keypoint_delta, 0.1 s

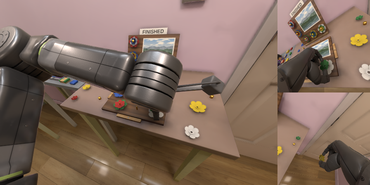R 361 146 166, 0 100 0, 52 0 85, 10, tips 15 30 124, 15 66 125, 7 44 70, -10 41 63, -21 40 57. L 29 285 221, 0 100 0, -3 0 -100, 18, tips 16 -22 107, 17 -67 108, 6 -43 73, -10 -40 65, -21 -39 58. Base. Head 20 26. Camera 1171, -7 67 74, 99 10 0

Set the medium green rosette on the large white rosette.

R500500500502500504497500496t500502499i500499500m500500500r500500500l500500500 L500506500500500504500500495t500500500i500501500m500500500r500500500l500500499 B500500500 E499500
